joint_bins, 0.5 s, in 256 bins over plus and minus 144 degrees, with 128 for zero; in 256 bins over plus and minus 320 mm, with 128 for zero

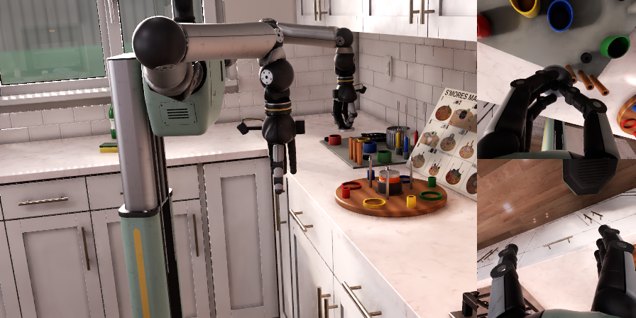R joints 157 74 -146 140 -84 17 59, 337 -357 194, 0 0 -100, 0 100 0, 126, tips 0 -75 145, 23 74 147, 0 74 147, -23 74 147. L joints 116 65 -123 88 -81 11 -125, 510 496 135, 0 -1 -100, 57 -82 1, 11, tips 0 12 144, 23 -5 145, 0 -17 147, -23 -5 145. Torso joints 824. Base. Camera 449 -1605 573, -16 95 -26, 99 15 -7

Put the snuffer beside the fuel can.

128 128 128 128 128 128 128 255 128 128 128 128 128 128 128 128 128 128 128 128 130 116 127 134 132 133 134 0 128 128 128 128 128 128 128 128 128 128 128 128 128 128 128 128
